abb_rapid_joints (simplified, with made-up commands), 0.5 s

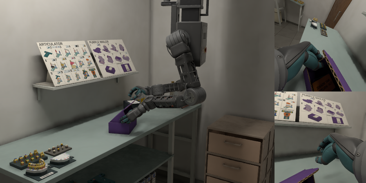R joints 0 17 -63 107 112 84 -59, 416 -39 199, 73 11 -68, 56 -67 49, 25, tips 16 27 124, 24 67 125, 6 67 125, -10 40 66. L joints -27 11 -25 108 -58 -58 157, 393 199 96, 79 -21 -57, -12 -97 19, 0, tips 15 -38 124, 24 -51 125, 6 -53 124, -10 -43 55. Torso joints 587. Base. Camera -300 1972 671, 31 -93 -20, -95 -32 0
T_ROB_R: MoveAbsJ [-0.3,17.0,-62.7,107.1,112.2,83.6,-58.8], v10, fine, tool0;
T_ROB_R: g_MoveTo 25.1;
T_ROB_R: Set_thumb [15.5,26.6,124.3];
T_ROB_R: Set_index [24.0,66.6,125.2];
T_ROB_R: Set_middle [6.1,66.8,125.4];
T_ROB_R: Set_ring [-10.1,40.5,65.5];
T_ROB_L: MoveAbsJ [-27.2,11.0,-25.4,108.2,-58.1,-58.0,157.2], v10, fine, tool0;
T_ROB_L: g_MoveTo 0.0;
T_ROB_L: Set_thumb [15.1,-38.0,124.3];
T_ROB_L: Set_index [24.2,-51.1,125.4];
T_ROB_L: Set_middle [5.9,-52.6,124.4];
T_ROB_L: Set_ring [-10.4,-43.3,55.3];
Set_torso [587.3];
Set_base [0.0,0.0,0.0];

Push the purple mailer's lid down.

T_ROB_R: MoveAbsJ [5.1,7.9,-58.9,105.5,130.0,84.0,-85.2], v150, fine, tool0;
T_ROB_R: g_MoveTo 25.2;
T_ROB_R: Set_thumb [15.5,27.0,124.4];
T_ROB_R: Set_index [23.2,66.9,125.2];
T_ROB_R: Set_middle [6.2,67.4,125.1];
T_ROB_R: Set_ring [-10.1,40.5,65.6];
T_ROB_L: MoveAbsJ [-27.2,11.3,-25.4,108.1,-57.8,-57.6,157.1], v10, fine, tool0;
T_ROB_L: Set_thumb [17.9,-55.0,118.2];
T_ROB_L: Set_index [20.3,-38.5,119.7];
T_ROB_L: Set_middle [5.6,-48.7,122.9];
T_ROB_L: Set_ring [-10.4,-43.4,55.2];
